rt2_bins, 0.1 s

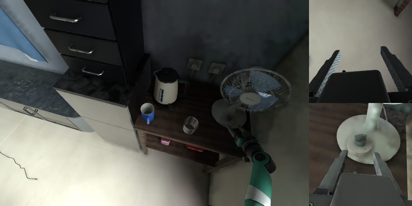R 280 -568 821, 68 -49 -54, -59 -81 0, 51. L 239 199 639, 48 0 -88, 0 -100 0, 80. Camera 259 -38 1532, 46 -29 -84, -54 -84 0

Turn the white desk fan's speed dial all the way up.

0 135 122 125 130 131 138 92 128 128 128 128 128 128 0
